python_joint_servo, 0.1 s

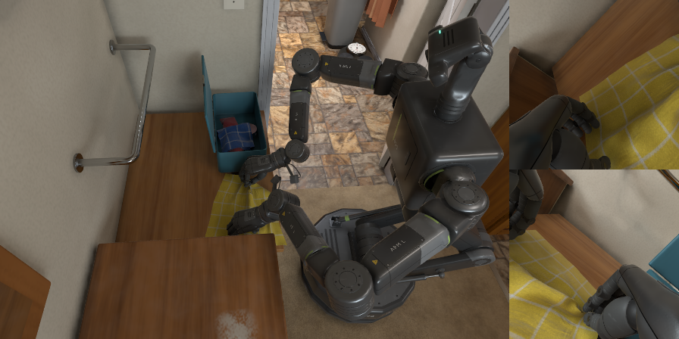R joints 90 27 -118 108 7 -68 110, 545 -57 28, 37 5 -93, 92 12 37, 0, tips 14 37 125, 22 48 125, 3 49 126, -13 47 122, -28 49 110. L joints 87 37 -103 103 38 -65 81, 545 128 25, 0 3 -100, -100 3 0, 42, tips 15 -18 124, 21 -75 125, 4 -75 125, -13 -76 121, -28 -78 109. Torso joints 198. Base. Camera 544 628 1021, -2 -60 -80, -100 -1 3
right.servo_j([1.576, 0.477, -2.065, 1.889, 0.114, -1.189, 1.917])
right.gripper.move(0.000)
right.move_thumb(0.014, 0.037, 0.125)
right.move_index(0.022, 0.048, 0.125)
right.move_middle(0.003, 0.049, 0.126)
right.move_ring(-0.013, 0.047, 0.122)
right.move_little(-0.028, 0.049, 0.110)
left.servo_j([1.524, 0.643, -1.790, 1.803, 0.664, -1.133, 1.419])
left.gripper.move(0.042)
left.move_thumb(0.015, -0.018, 0.124)
left.move_index(0.021, -0.075, 0.125)
left.move_middle(0.004, -0.075, 0.125)
left.move_ring(-0.013, -0.076, 0.121)
left.move_little(-0.028, -0.078, 0.109)
torso.move(0.198)
base.move(0.000, 0.000, 0.000)

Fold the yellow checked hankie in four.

right.move_thumb(0.018, 0.065, 0.113)
right.move_index(0.019, 0.034, 0.118)
right.move_middle(0.005, 0.042, 0.122)
right.move_ring(-0.013, 0.048, 0.122)
left.servo_j([1.508, 0.645, -1.791, 1.795, 0.646, -1.111, 1.420])
